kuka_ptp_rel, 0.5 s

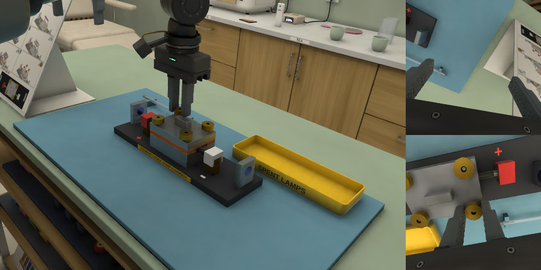R joints 104 15 -113 69 -76 19 156, 628 -197 951, 0 0 -100, 23 97 0, 25. L joints 121 -7 -128 54 -75 49 147, 626 70 1098, 0 0 -100, 0 100 0, 110. Torso joints 713. Camera 50 -554 1258, 78 40 -48, 49 -87 7

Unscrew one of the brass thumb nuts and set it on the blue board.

R: PTP_REL {A1 4.85, A2 -1.87, A3 -11.86, A4 3.17, A5 10.84, A6 7.29, A7 -53.44}
R: GRIP(13.9)
L: PTP_REL {A1 -0.04, A2 -0.02, A3 -0.11, A4 -0.12, A5 0.03, A6 0.10, A7 -0.10}
